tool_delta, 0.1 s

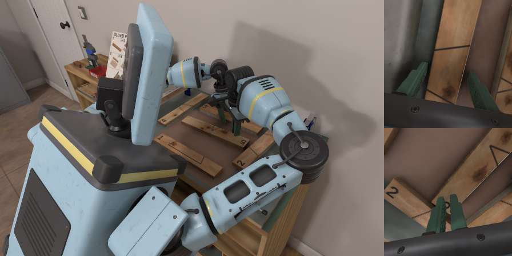R 126 531 651, 0 100 0, -24 0 97, 9. L 121 577 812, 19 97 -18, -67 -1 -75, 67. Base. Camera 612, -4 61 79, 100 6 0

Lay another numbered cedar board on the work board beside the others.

R499500500500500500491 L501500499 B500500500
